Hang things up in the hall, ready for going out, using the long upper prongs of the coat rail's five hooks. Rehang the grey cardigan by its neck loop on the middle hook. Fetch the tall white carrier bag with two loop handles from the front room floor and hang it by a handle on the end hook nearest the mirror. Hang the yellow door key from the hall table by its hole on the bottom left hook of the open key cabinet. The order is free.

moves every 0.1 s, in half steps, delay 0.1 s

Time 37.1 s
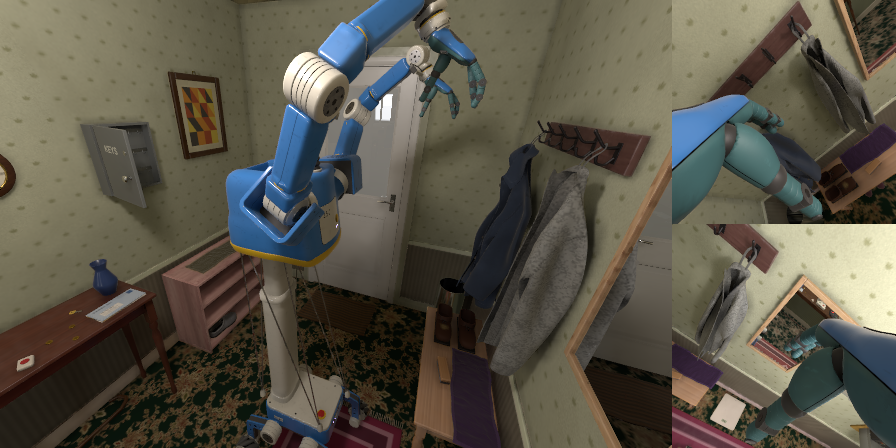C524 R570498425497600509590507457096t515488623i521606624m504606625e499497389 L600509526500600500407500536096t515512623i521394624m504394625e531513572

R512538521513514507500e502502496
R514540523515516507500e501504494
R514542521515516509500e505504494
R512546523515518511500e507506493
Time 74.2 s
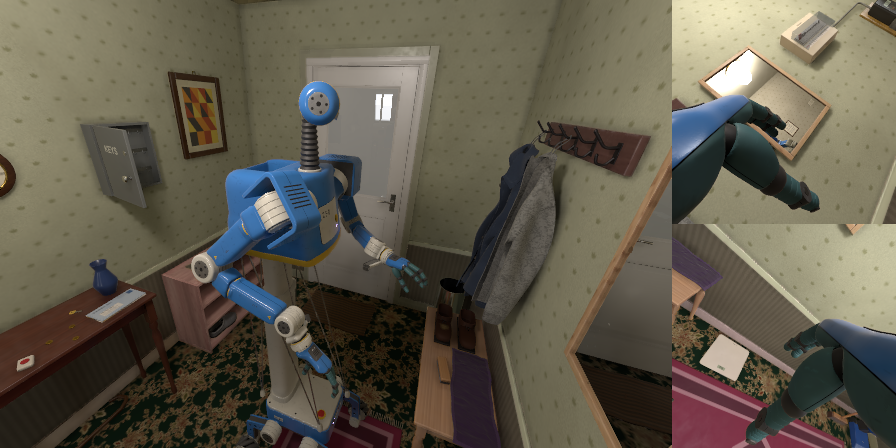C524 R497701390498600496585500447096t515488623i521606624m504606625e409627435 L578651448553568449466571561091t515506625i521400625m504401626e531642567

L502528526498484524500e439504511
L502524518500486520500
L501518512499490514500
hold
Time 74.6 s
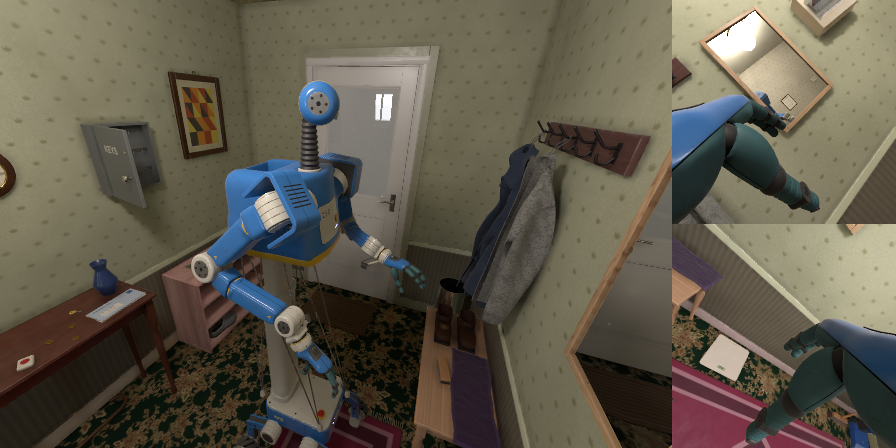C524 R497701390498600496585500447096t515488623i521606624m504606625e409627435 L578656453546576454448565555091t515506625i521400625m504401626e523644567

hold
hold
hold
B500500497
B500500493
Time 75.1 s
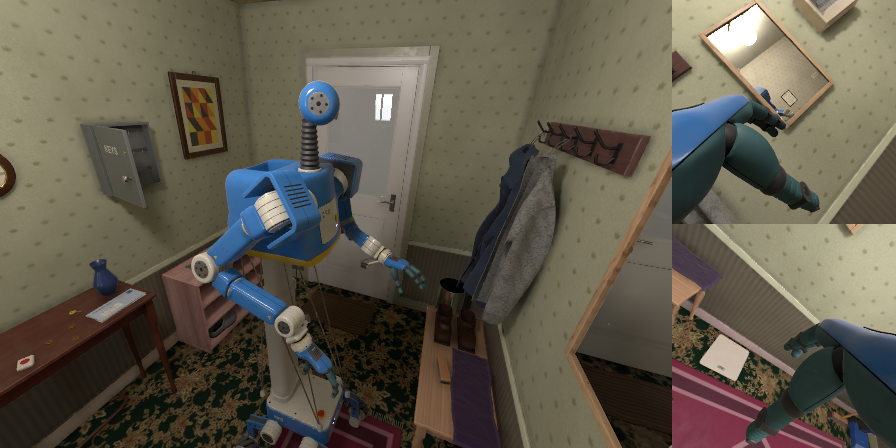C524 R497701390498600496585500447096t515488623i521606624m504606625e409627435 L578657454545577454446564555091t515506625i521400625m504401626e522644567

B500500489
B500500486
B500500481
B500500477
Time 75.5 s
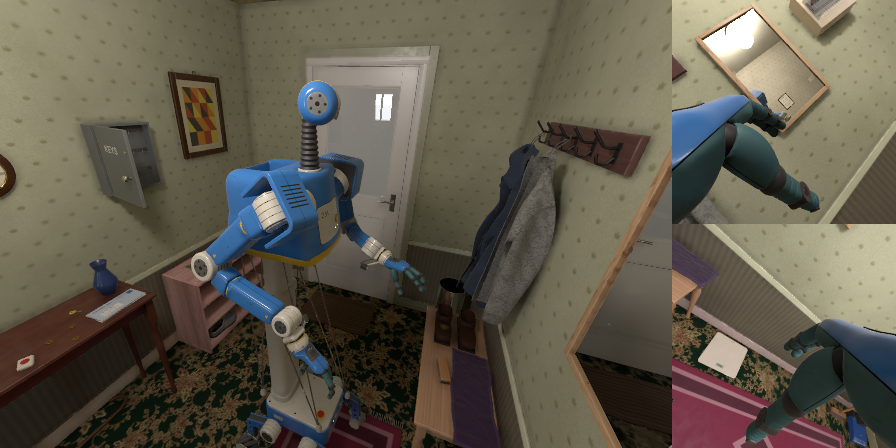C524 R494701390498600496583500444096t515488623i521606624m504606625e408627437 L577657450544577453448564557091t515506625i521400625m504401626e524644566

B500500473
B500500470
B500500466
B500500462
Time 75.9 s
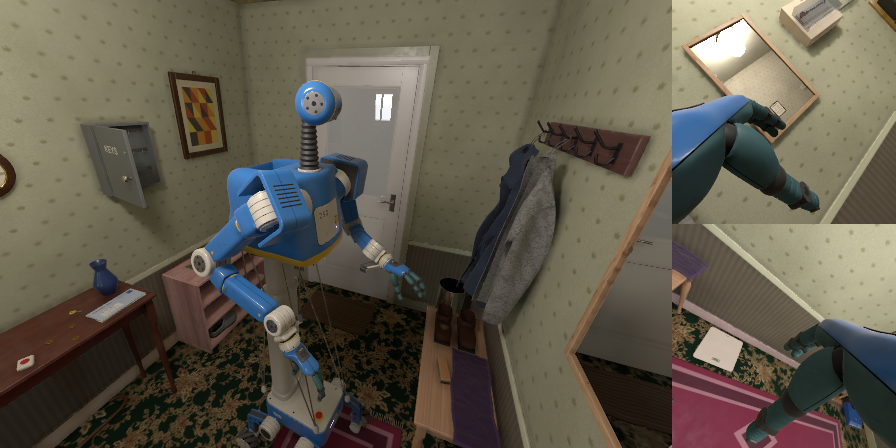C524 R487701388498600497578500438096t515488623i521606624m504606625e405627442 L574657442540577449453564561091t515506625i521400625m504401626e530644562

B500500459
B500500455
B500500451
B500500448
